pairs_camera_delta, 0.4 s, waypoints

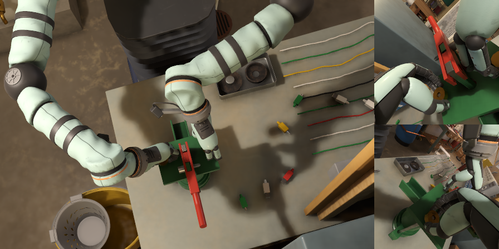R -60 84 1124, 9 31 95, 91 -41 5, 19, tips 13 24 104, 20 56 105, 5 56 104. L 47 55 1124, 9 31 95, -51 -80 31, 24, tips 12 -20 105, 20 -57 105, 5 -58 105. Base. Camera 1303, -9 -31 -94

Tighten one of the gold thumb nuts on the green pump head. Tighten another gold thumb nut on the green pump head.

R: position x=+0 y=-2 z=+0 rotation rx=+4.6 ry=+15.4 rz=+48.3 grip=-15 thumb thumb_x=+1 thumb_y=+14 thumb_z=-4 index index_x=-1 index_y=-7 index_z=-1 middle middle_x=+1 middle_y=-7 middle_z=-1 | L: position x=+1 y=-2 z=+0 rotation rx=+4.9 ry=+16.0 rz=+47.6 grip=-20 thumb thumb_x=+2 thumb_y=-26 thumb_z=-9 index index_x=-2 index_y=+12 index_z=-4 middle middle_x=-1 middle_y=+11 middle_z=-4 | base forward=+0 left=+0 turn_left=+0.0
